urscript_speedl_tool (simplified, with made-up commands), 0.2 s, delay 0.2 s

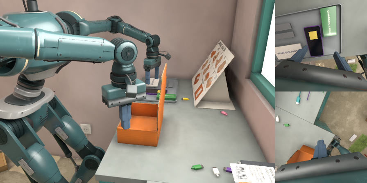R -38 337 591, 1 100 0, -88 1 -48, 0. L 75 426 1232, 0 100 1, -53 1 -85, 87. Base. Camera 519, 0 37 93, 100 1 0

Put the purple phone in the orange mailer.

right: speedl(in_tool([0.000, 0.000, 0.000, 0.00, 0.00, 0.00]), a=5)
right: rq_move(255)
left: speedl(in_tool([-0.001, -0.046, 0.012, -0.01, -0.01, -0.53]), a=5)
left: rq_move(52)
set_base([0.000, 0.000, 0.00])
